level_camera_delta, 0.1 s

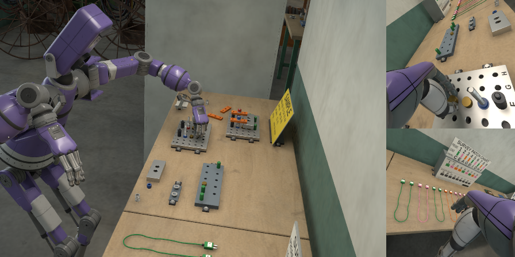R -307 636 872, 0 100 0, 76 0 -65, 96, tips 15 -12 123, 21 106 124, 4 106 125, -13 107 122. L 85 908 1594, 0 100 0, -37 0 93, 11, tips 15 -32 124, 24 -57 126, 6 -59 125, -10 -42 56. Base. Camera 954, 3 48 88, 100 -7 0

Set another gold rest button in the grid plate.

R500500500t500500500 L500508500500500500489t504482494i498510496m500508496r500499499
